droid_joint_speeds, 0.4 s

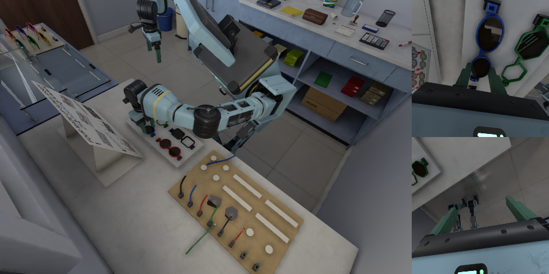R joints 22 132 40 117 134 -86 46, 401 -278 204, 0 0 -100, 0 -100 0, 110. L joints 135 7 -94 70 -82 97 -11, 579 23 39, -3 11 -99, -96 -27 0, 38. Torso joints 252. Base. Camera 702 662 793, -35 -49 -80, -85 52 6

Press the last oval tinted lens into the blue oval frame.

[0.00, 0.00, 0.00, 0.00, 0.00, 0.00, 0.00, 0.00, 0.00, 0.00, 0.00, 0.00, 0.00, 0.00, 0.00, 0.52, 0.000, 0.000, 0.000, 0.000]
